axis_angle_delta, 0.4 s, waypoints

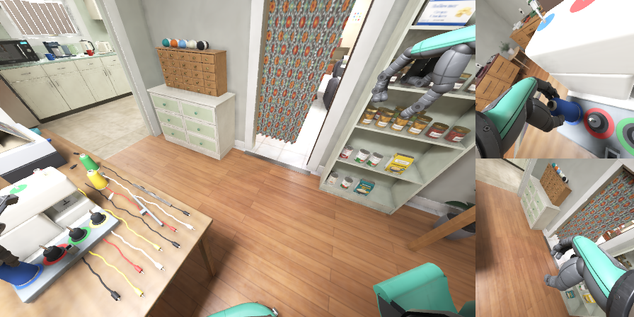R 314 -398 544, 14 0 -99, 99 0 14, 44, tips 16 17 125, 24 76 125, 6 76 125, -10 40 66, -21 39 59. L 419 580 124, 0 1 -100, 2 -100 -1, 35, tips 15 -21 124, 23 -70 125, 6 -70 125, -10 -43 56, -22 -42 50. Base. Head -15 38. Camera 103 -23 658, 73 -21 -65, -27 -96 1

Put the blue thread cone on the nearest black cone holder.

right position: 0.0 0.0 0.0; gripper: 4.4; thumb: 0.0 0.0 0.0; index: 0.0 0.0 0.0; middle: 0.0 0.0 0.0; ring: 0.0 0.0 -0.1; little: 0.0 0.0 0.0
left position: 0.0 0.0 0.0; gripper: 4.3; thumb: 0.0 0.6 0.0; index: 0.0 -0.6 0.0; middle: 0.0 -0.6 0.0; ring: 0.0 0.0 0.0; little: 0.0 0.0 0.0
